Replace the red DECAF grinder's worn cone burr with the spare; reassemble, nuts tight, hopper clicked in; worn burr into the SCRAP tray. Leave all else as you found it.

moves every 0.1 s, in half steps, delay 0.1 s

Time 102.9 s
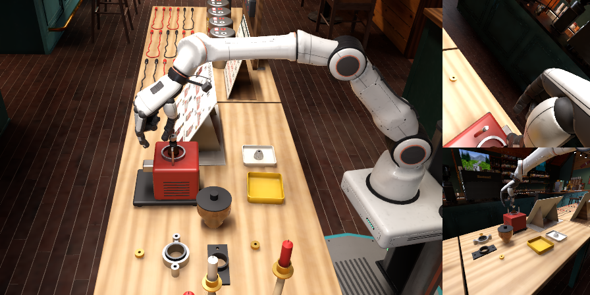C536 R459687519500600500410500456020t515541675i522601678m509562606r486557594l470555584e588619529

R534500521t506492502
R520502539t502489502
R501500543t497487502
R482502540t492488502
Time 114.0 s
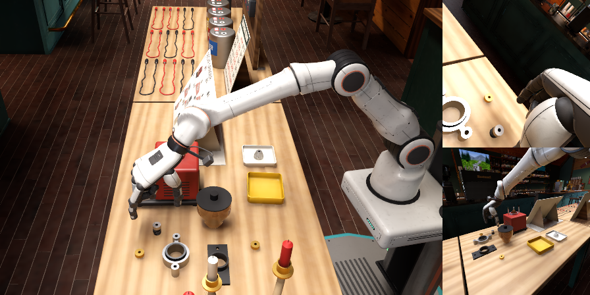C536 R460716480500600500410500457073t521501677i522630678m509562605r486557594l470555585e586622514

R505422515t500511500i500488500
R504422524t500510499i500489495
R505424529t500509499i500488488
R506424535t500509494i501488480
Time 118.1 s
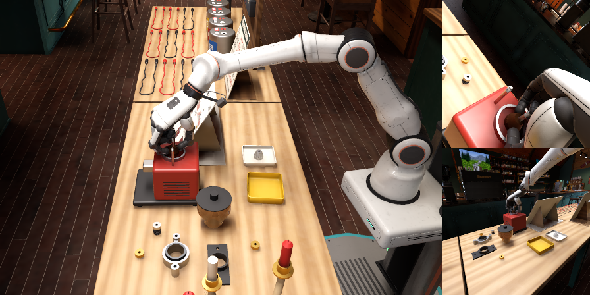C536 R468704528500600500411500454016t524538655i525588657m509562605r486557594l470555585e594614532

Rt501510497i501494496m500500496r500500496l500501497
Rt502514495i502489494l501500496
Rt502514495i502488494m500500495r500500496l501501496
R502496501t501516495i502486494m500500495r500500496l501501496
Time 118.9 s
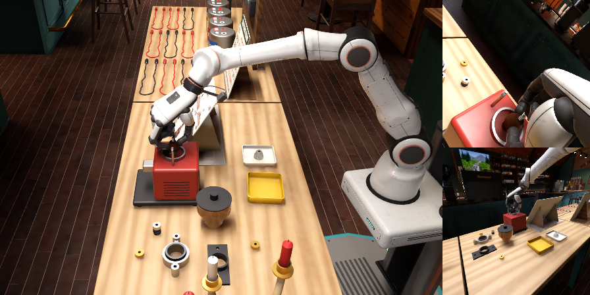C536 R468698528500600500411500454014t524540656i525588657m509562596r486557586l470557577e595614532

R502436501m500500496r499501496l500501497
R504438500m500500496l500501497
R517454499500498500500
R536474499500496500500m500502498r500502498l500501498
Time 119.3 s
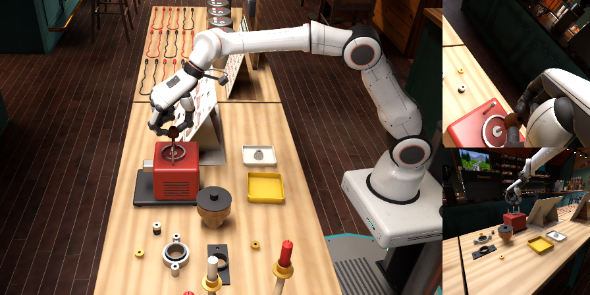C536 R468685528500600500411500454014t524540656i526588657m509562591r486558581l469559574e597612532

R567488502500492500500
R595496503501488498500
R607500503499488497500m500500499r499502499
R608506502499488497500
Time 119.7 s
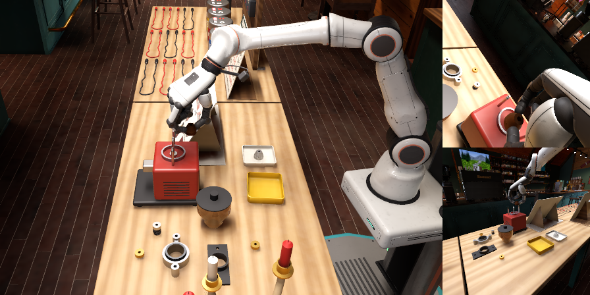C536 R484684528499600500414499448015t524540656i526588657m509564590r486560580l469559572e609605531

R603528501499488497500
R593550502499488497500
R586566502500488496500
R582570502500490496500
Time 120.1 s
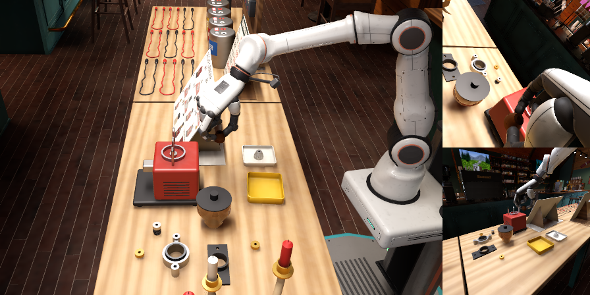C536 R506691528498600500419499441014t524540656i526588657m509564589r485561579l469560572e626599529

R582574502499490497500
R579574502499490497500
R579574502499490497500
R579572502499490497500
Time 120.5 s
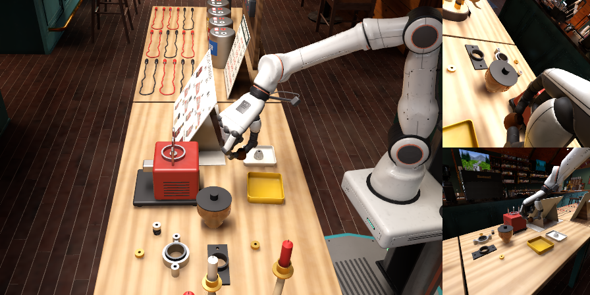C536 R523708528499600500424499435014t524540656i526588657m509564589r485561579l469560572e634597528

R582572502499490497500
R577568501501492498500
R561554501501494498500
R542538501499494497500
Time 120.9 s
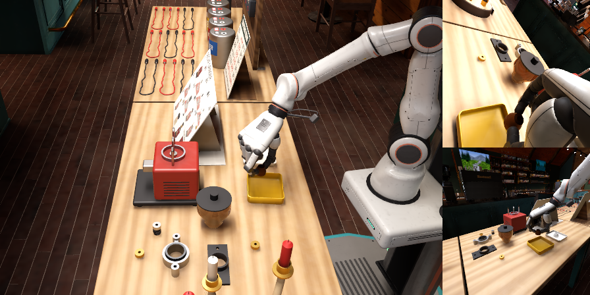C536 R540723528499600500428499430014t524540656i526588657m509564589r485561579l469560572e638596528

R522520502
hold
R500498500
hold
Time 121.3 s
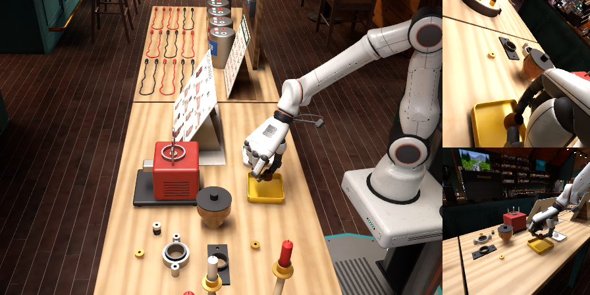C536 R544727529500600500430500429014t524540656i526588657m509564589r485561579l469560572e638596528

hold
hold
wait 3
R496522502
R493544500
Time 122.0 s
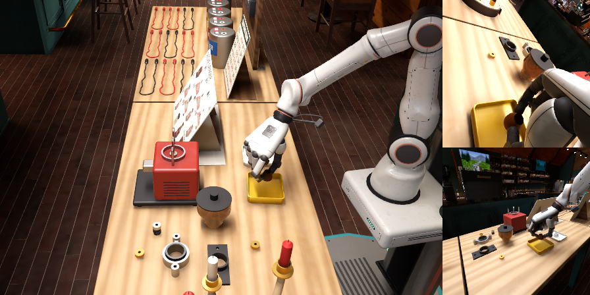C536 R544727528500600500430500429014t524540656i526588657m509564589r485561579l469560572e637596528

R496556500
R500554500
R502542501
R502528501t500512495i501489495
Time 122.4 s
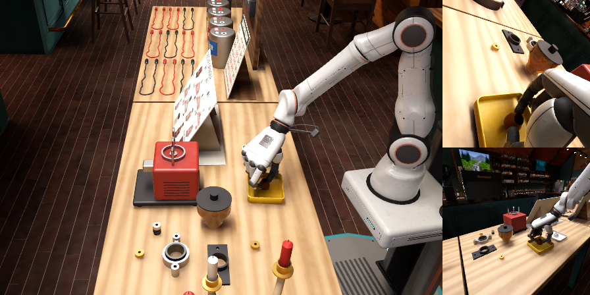C536 R543738528501600499430500429014t524540656i526588657m509564589r485561579l469560572e628598531

R500512500t500504499i500496499
Rt500499500i500501500
R502504501t500499500
R502504501t500498500i500503500
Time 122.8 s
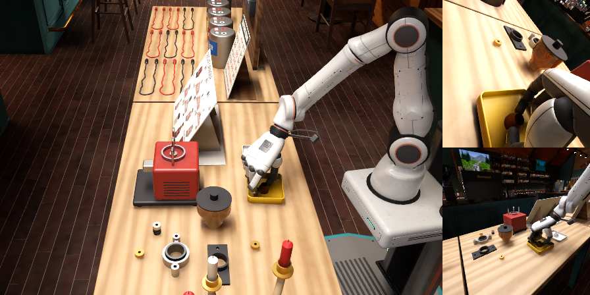C536 R543742529500600500430500429015t524540655i525588657m509564589r485561579l469560572e625599533

Rt500497500i500503500
Rt500495500i500506500m500499503r500499502l500499502
Rt500498500i499505500m500499508r500500505
Rt500501499m500497510r500499506l501497507
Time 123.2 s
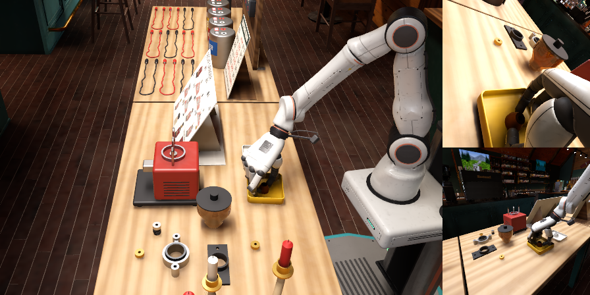C536 R543742529500600500430500429020t524536655i525592657m509563589r485561580l469559572e625599533

R500496500t500503499i499501499m500498510r501495506l501499504
R500476500t500503499m500500508r500497507l501498507
R502454501t500501500m500501506r500500505l501499506
R502444501r500501505
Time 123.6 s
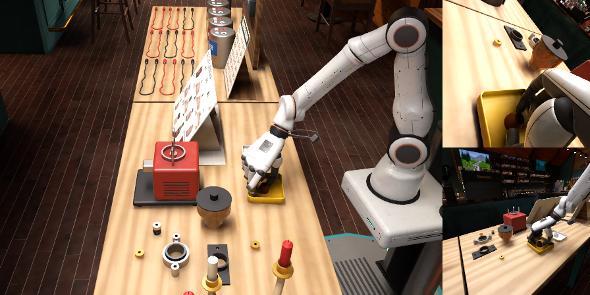C536 R543741529500600500430500429019t524538654i524595656m509561602r486557588l469557579e626599532

R502448508r500500503
R500468533l501500502
R500492564r500499501
R501504585501502498500
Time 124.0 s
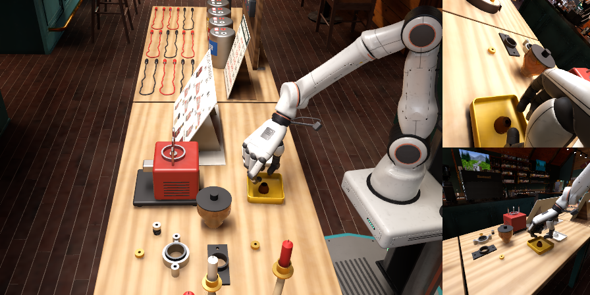C536 R543730532499600500430500429019t524538655i524595656m509562605r486557593l470556584e634597530

R499504599m500500501r500500501
R502504603
R502506605
R502504603
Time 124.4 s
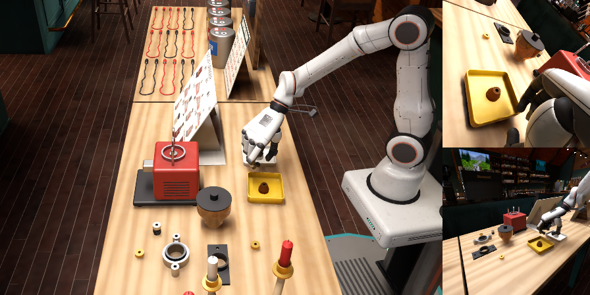C536 R543731552500600500429499430019t524538655i524595656m509561605r486557594l470556585e628599537

R500504597
R499504580
R501502555
R501500529
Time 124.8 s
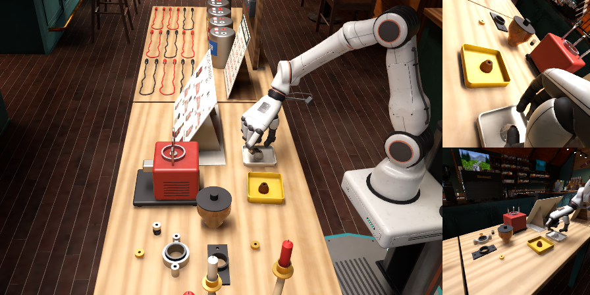C536 R543732572500600499429499430019t524538655i524595656m509561606r486557594l470556585e623602547

hold
hold
hold
hold
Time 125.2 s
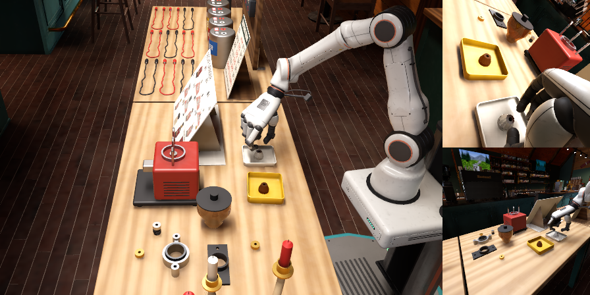C536 R543732576500600500429500430019t524538655i524595656m509561606r486557594l470556585e622603548

hold
hold
hold
R493512489
R488526481
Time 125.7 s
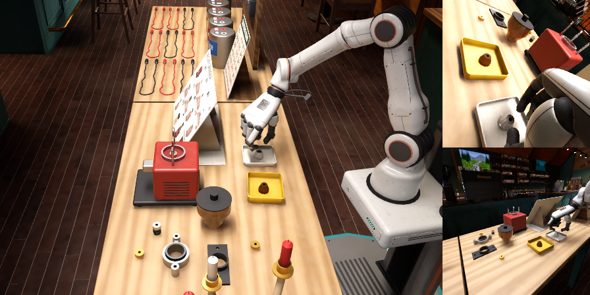C536 R543732576500600500429500430019t524538655i524595656m509561606r486557594l470556585e622603548

R490538486
R496538495
R501532498
R503522499
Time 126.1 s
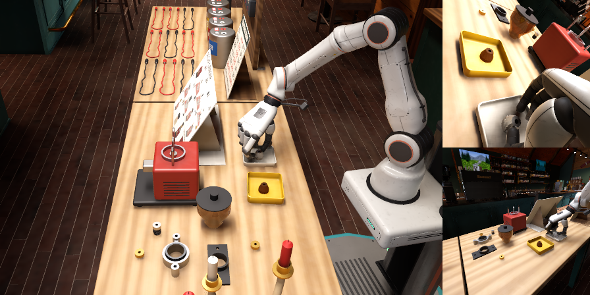C536 R541740574501600500429500430019t524538655i524595656m509561606r486557594l470556585e618605550

R500510500
R501502498
hold
Ri500497500
Ri501495500
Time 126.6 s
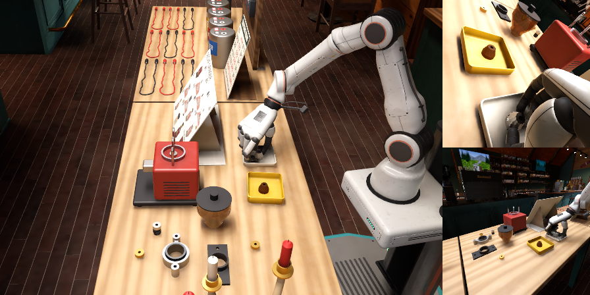C536 R541743574500600500429500430020t524538655i524595656m509561606r486557594l470556585e617606552

hold
Ri501495500
Ri500495500
Rt500505498i500496498m500500498r500500499l500500498
Rt501511497i501493496m500500495r500500496l500500496
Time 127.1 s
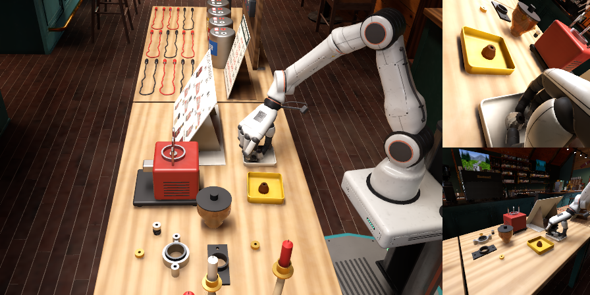C536 R541743574500600500429500430017t524537655i525589657m509561606r486557594l470556585e617606552

Rt501515495i502489494l501500496
Rm500500495r500500496l501501496
Rt501514495i502488495m500500495r500500496l501501496
Rt502514495r500500496
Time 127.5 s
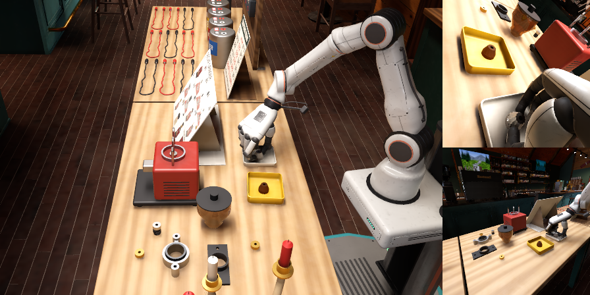C536 R541743574500600500429500430015t524540654i525589656m509562600r486557589l470556580e617606552

Rm500500496r500501496l500501497
Rm500500496r500501496l500501497
R500496500
R501476498i502487495m500500496r500501496l500501497
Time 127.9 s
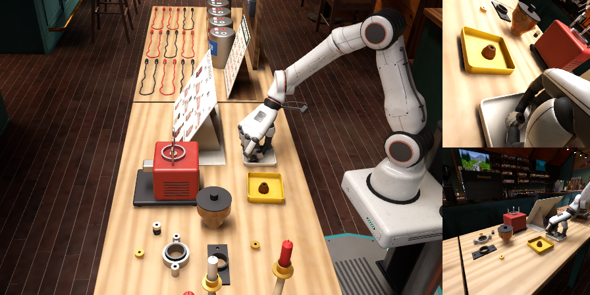C536 R541743574500600500429500430014t524540655i525589656m509562594r486558584l470558576e617606552

R500452496
R499436483500502500500m500501497r499501497l500501497
R498432466
R495428445500504500500m500502498r499502498
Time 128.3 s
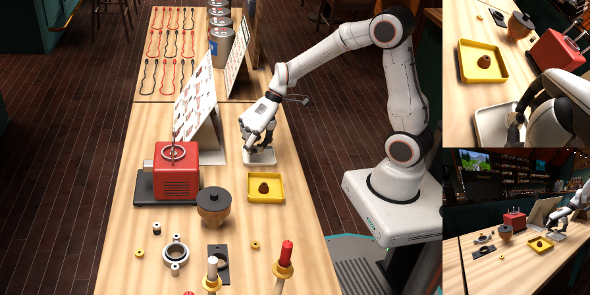C536 R541732571500600500428500430015t524540655i525589657m509562590r486559581l469559573e621603547

R494428430500506500500
R494426420
R492426422498504499500
R494426423497506501500
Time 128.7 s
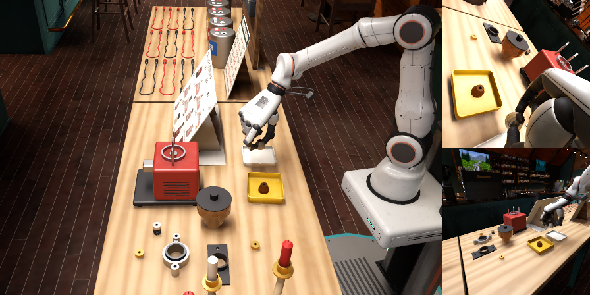C536 R539717556500600501426501432016t524540655i525589657m509564589r485560579l469559572e632598535

R491426424497504501500
R478424434497504501500
R460422447497506501500
R445422463498508499500
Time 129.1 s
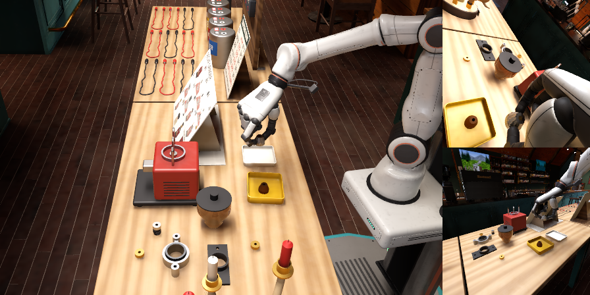C536 R535700541500600501423500436016t524540655i525589657m509564589r485560579l469559572e643596526

R433428479498506499500
R426440486497506501500
R423456487497508501500
R414476486499508502500
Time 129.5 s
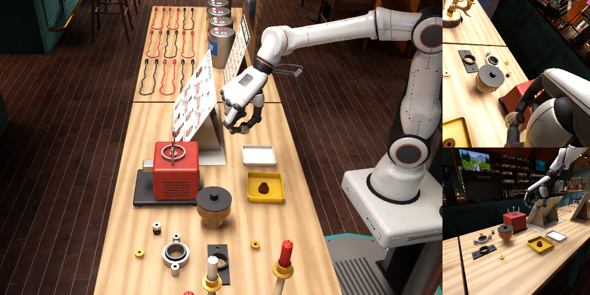C536 R520686536501600500420501440016t524540655i525589657m509564589r485560579l469559572e639596527

R404492484500510504500
R397500483500510504500
R396500482500510504500
R396500484500510504500
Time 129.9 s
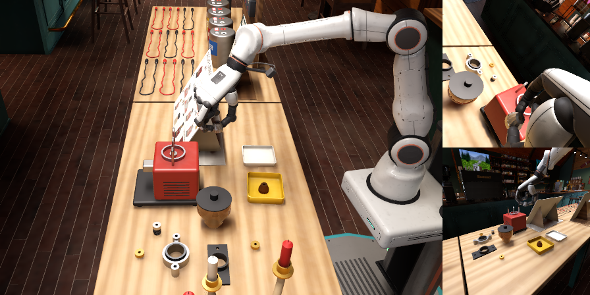C536 R499685532502600500416501446016t524540655i525589657m509564589r485560579l469559572e624599530

R399500484500510504500
R399500484500510504500
R406502484500510504500
R432508488
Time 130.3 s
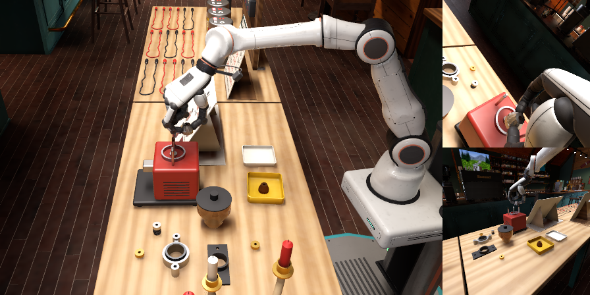C536 R476685529502600500412502452016t524540655i525589657m509564589r485560579l469559572e605607531

R458514495501504506500
R482510498
hold
hold
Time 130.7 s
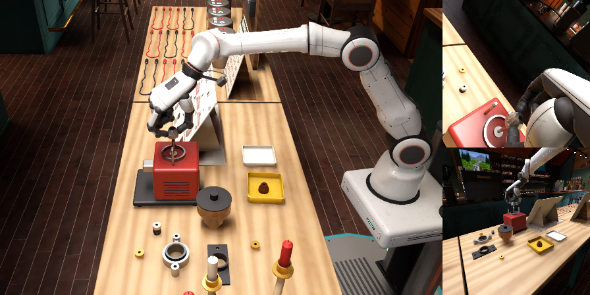C536 R468688527501600500411501455016t524540655i525589657m509564589r485560579l469559572e596613531

hold
hold
hold
R501496503
hold
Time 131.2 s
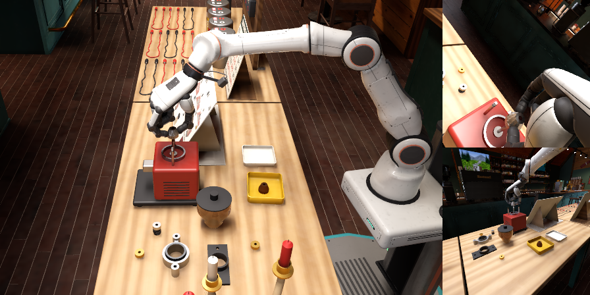C536 R468688527500600500411500455016t524540655i525589657m509564589r485560579l469559572e597612531

R503498502
hold
hold
hold
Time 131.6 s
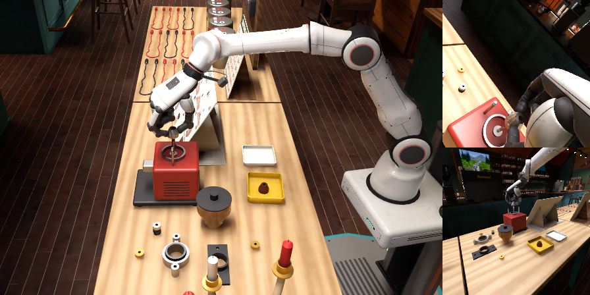C536 R468688528500600500411500455016t524540655i525589657m509564589r485560579l469559572e597612531

hold
R503500499
R503504499
R503506499
R502506501
R502504501
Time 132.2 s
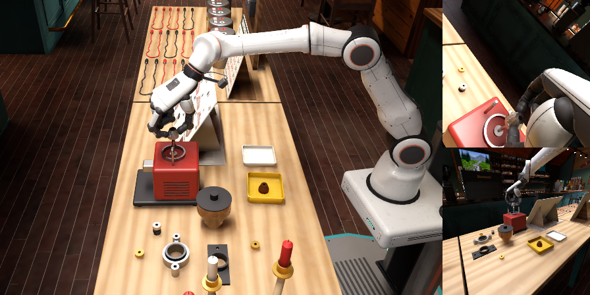C536 R468689528500600500411500455016t524540655i525589657m509564589r485560579l469559572e597612531

R502504501
R503504499
hold
R503498499
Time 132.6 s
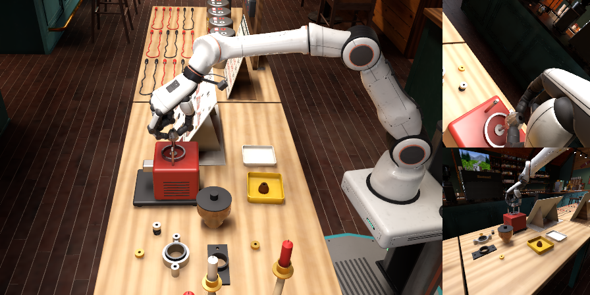C536 R468690528500600500411500455016t524540655i525589657m509564589r485560579l469559572e597612532

hold
hold
R503518499
R503538499
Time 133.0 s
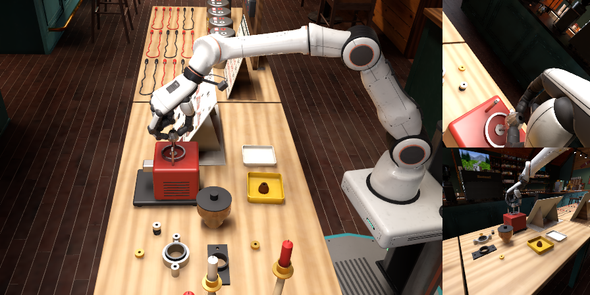C536 R468691528500600500411500455016t524540655i525589657m509564589r485560579l469559572e597612532

R502548501
R503546499
R503536499
R503526499t501511496i502490495r500501500
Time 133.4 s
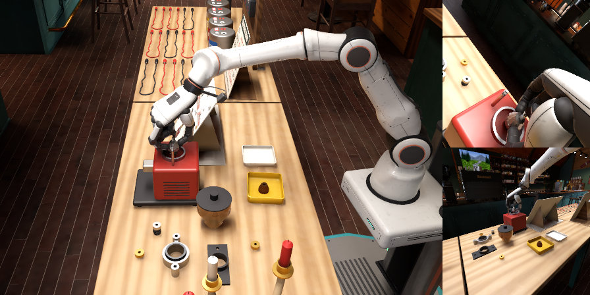C536 R468701528500600500411500455016t524540655i525589657m509564589r485560579l469559572e595614532

R503514499t500504499i500497499
Rt500499500i500501500r500500499
R503498499t500498500r500499500
Rt500497500i500502500
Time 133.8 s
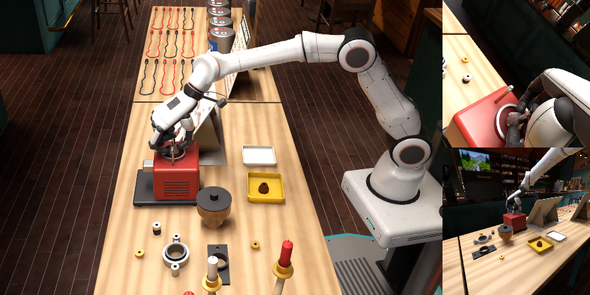C536 R468704528500600500411500455017t524539655i525590657m509564589r486560579l469559572e595614532

Rt500497500i500502500
Rt500497500i500504500
Rt500499500i499504500m500499502r500500501l500499501
Rt500501500m500499508r500500505l501498505
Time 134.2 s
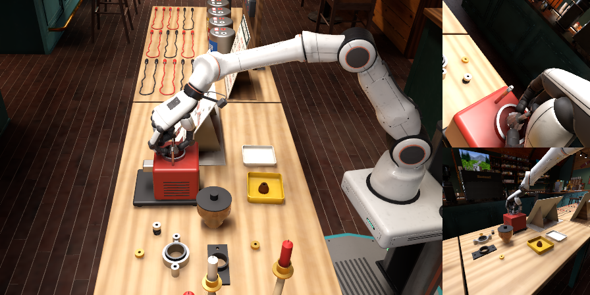C536 R468704528500600500411500455022t524536655i525593657m509564589r486559580l469559572e595614532

R502496501m500499508r500499505l501496506
R502480501m500500509r500498509l501498507
R502460501m500500508
R503440499t500501500m500499507r500499506l501500503
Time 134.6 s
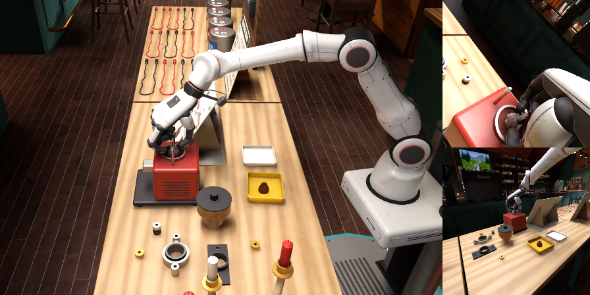C536 R468702528500600500411500455021t524537655i524595657m509563599r486558588l469555579e595614532

R503428499m500499505l501500502
R503424499r500500503l500500502
R502428501r500500503l500500503
R502442501
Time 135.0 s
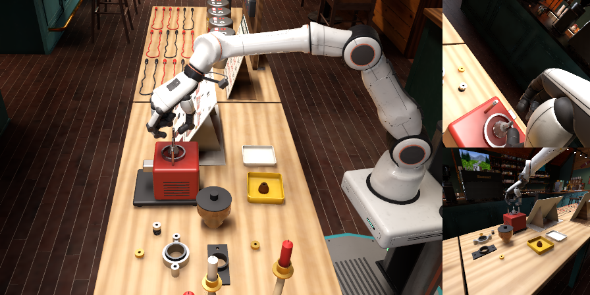C536 R468687528500600500411500455020t524538655i524595657m509561605r486557592l469556582e597612531

R503458499
R503478499
hold
hold
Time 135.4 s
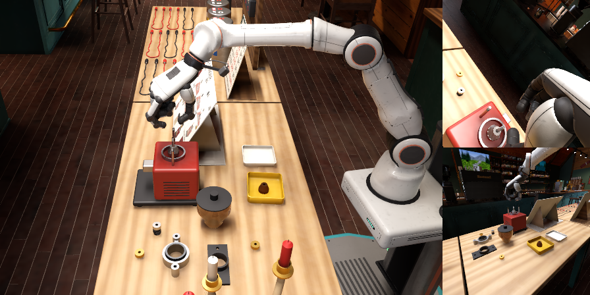C536 R468680528500600500411500455020t524538655i524595657m509561605r486557594l470555584e598612531

hold
Rt500496505i499506507
Rt500483517i497522518
Rt501467522i497541520
Rt499460516i499540512
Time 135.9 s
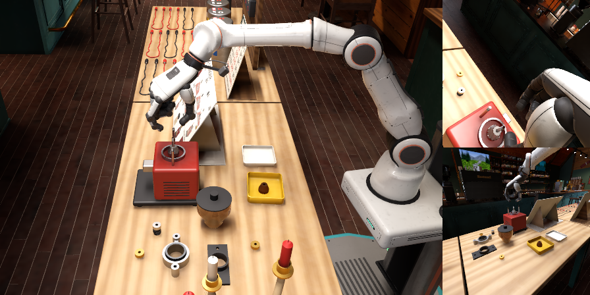C536 R468680528500600500411500455038t524527667i521611671m509562605r486557594l470555584e598612531

Rt498464504i501529501
Rt497479498
Rt498490497
hold
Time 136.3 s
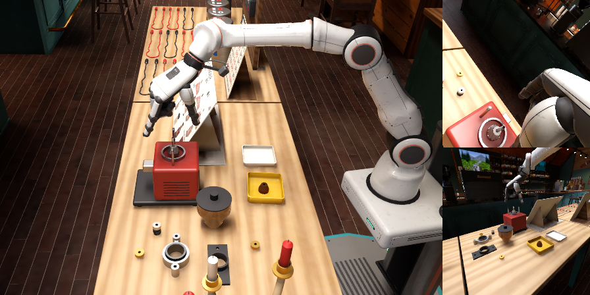C536 R468680528500600500411500455096t522487676i521647677m509562605r486557594l470555584e598612531

hold
hold
hold
R498494480t500509502i500495501
R495492459t500515502i500490501
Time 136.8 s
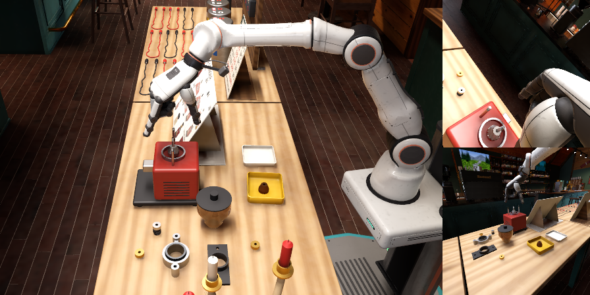C536 R468680527500600500411500455098t521484675i522646677m509562605r486557594l470555584e598612531

R493494444500502500500t500516501i500489500
R492498438t500512500i500492499
R492498434t500510499i500492499
R492498434t500512500i500488500
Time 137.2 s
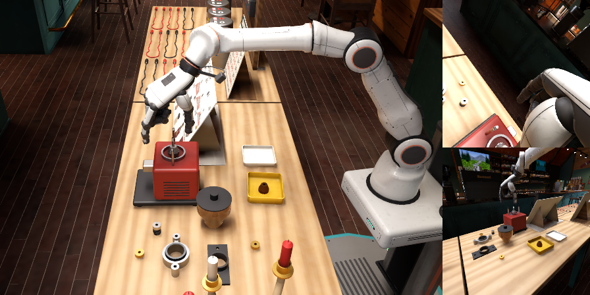C536 R466679515500600500410500455073t521503677i522632678m509562605r486557594l470555584e597612528

R491498435t500513500i500487500
R491500435t500512500i500487500
R493504436499502502500t500510500i500488500
R492512438t500510500i500488500
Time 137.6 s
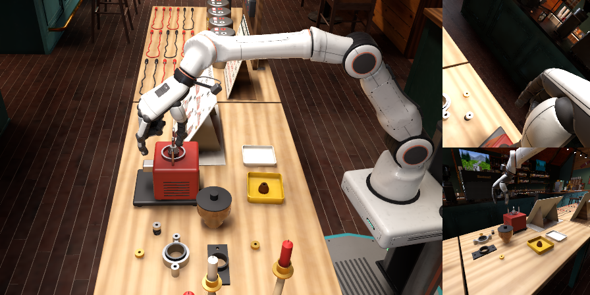C536 R464679500500600500410501456050t521517676i522616678m509562605r486557594l470555584e595614523

R492526445t500509500i500488500
R494542454t500509500i500495500
R497550463t500507500i500495500
R497554467t500502500i500497500
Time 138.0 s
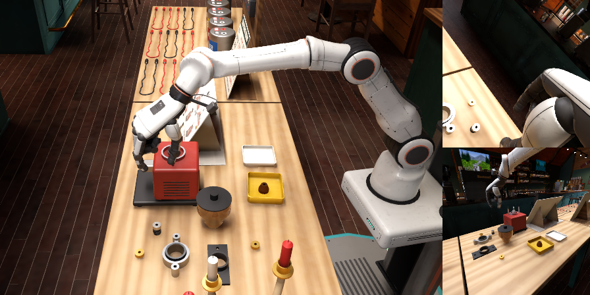C536 R462687489500600501410501456034t521528677i522605678m509562605r486557594l470555584e592616518

R497558472t500499500i500499500
R497558475499502502500t500505499i500494499m500500499r500500498l501500499
R498558477t500502500i499499500m500500501r499500500l501500501
R498560480t500506499i500494499m500500499r500500499l501500500
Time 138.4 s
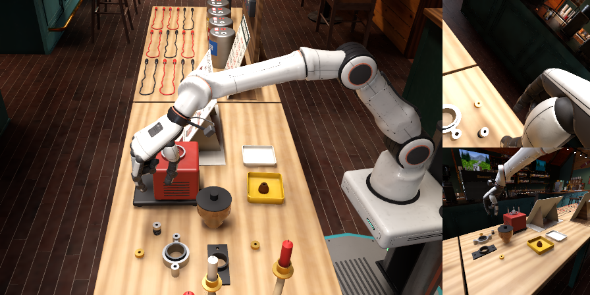C536 R461700482500600500410500457028t521532676i522600678m509561605r486557593l470555584e590618516

R500562488t501512498i501487498m500500496r500501496l500501497
R502564494t500499500i500501500m500501501r501500500l500500501
R500564496r500500501l500500501
R499562497
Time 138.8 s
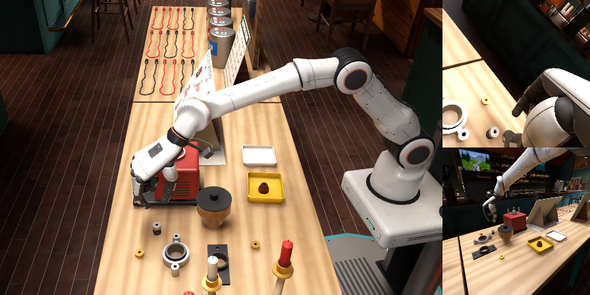C536 R460714480500600500410500457020t522537675i522595677m509562604r486557592l470556583e587621514

R501556498t500497501
R501544498
R503524499
hold
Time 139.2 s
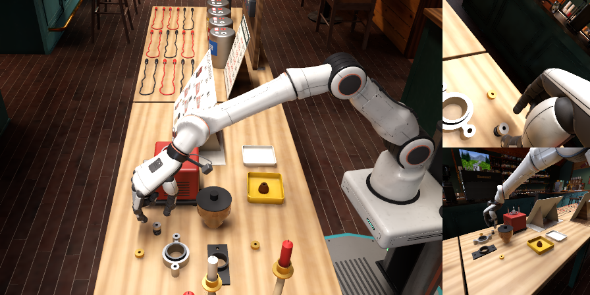C536 R460726479500600500410500457029t521532677i522601678m509562606r486557593l470556584e584624513

R502496501
hold
R502502501
R500514500
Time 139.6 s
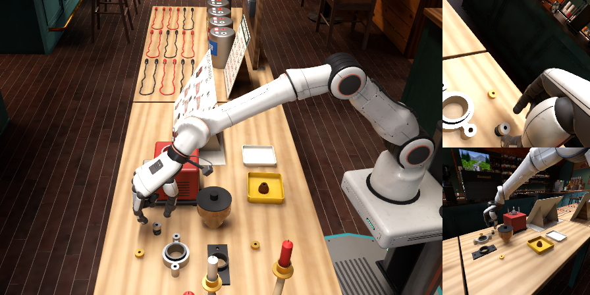C536 R460726479500600500410500457029t521532677i522601678m509562606r486557593l470556584e584624513

R498528499
R498538499
R500544500t500504500i500499500
R502540501t500506500i500496500
